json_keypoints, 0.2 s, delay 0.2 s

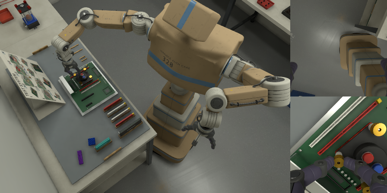R 318 -617 81, 0 0 -100, -44 90 0, 10, tips 0 -13 145, 0 13 146. L 369 254 360, 0 0 -100, 0 -100 0, 126, tips 0 75 146, 0 -74 147. Base. Camera 776 244 1388, -39 -26 -88, -55 83 0
{"right": {"points": [317.7, -617.0, 201.4, 324.4, -630.2, 81.4, 311.1, -603.0, 81.5], "thumb": [0.0, -13.5, 145.3], "index": [0.0, 13.4, 145.8]}, "left": {"points": [369.2, 253.6, 480.4, 369.0, 180.7, 360.3, 369.1, 326.8, 360.5], "thumb": [0.0, 74.6, 146.0], "index": [0.0, -74.0, 146.6]}, "base": [0.0, 0.0, 0.000]}

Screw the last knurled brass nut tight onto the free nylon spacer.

{"right": {"points": [317.6, -617.3, 202.5, 312.7, -624.9, 82.4, 322.9, -607.7, 82.6], "thumb": [0.0, 7.3, 134.4], "index": [0.0, -16.4, 128.9]}, "left": {"points": [369.0, 253.9, 480.3, 368.8, 181.0, 360.2, 369.0, 327.1, 360.4]}, "base": [0.1, 0.0, 0.000]}
